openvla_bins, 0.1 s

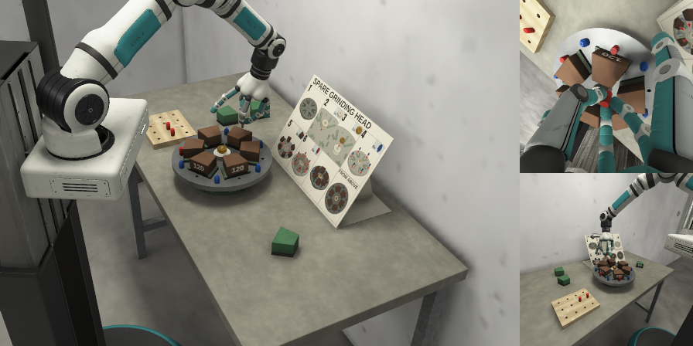R -49 -170 1772, -31 78 55, 33 63 -70, 10, tips 0 -12 146, 91 -29 145, 7 10 146, -8 11 146, -89 -29 145. Base. Camera 1082, 2 -81 -58

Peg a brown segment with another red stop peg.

142 139 119 128 133 131 0 128 128 128 128 128 128 128 128 128 128 128 128 128 128 128 128 128 128
